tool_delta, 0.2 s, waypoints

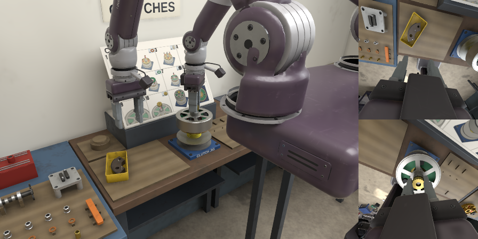R 49 372 850, 0 100 -1, 29 1 96, 29. L -145 337 675, 0 100 -1, 82 1 58, 52. Base. Camera 532, 0 44 90, 100 1 0

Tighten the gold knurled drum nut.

R501501501499500552471 L500501500 B500500501
